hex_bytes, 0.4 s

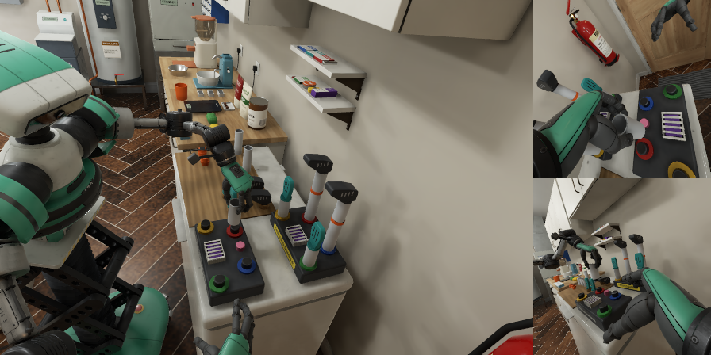R -30 679 341, -34 45 83, 72 -45 53, 96, tips 15 -12 123, 21 106 124, 4 106 125, -13 107 122, -28 104 102. L -25 627 678, -1 100 0, -78 -1 62, 33, tips 15 -21 124, 24 -68 125, 6 -70 126, -10 -43 56, -22 -42 51. Base. Camera 857, 7 60 80, 99 -12 0

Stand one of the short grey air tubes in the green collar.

800800800800800800000800800800800800800800800800800800800800800800CC453597D7FC80F85DD15800800800800800800800800800800800800800800800800800800
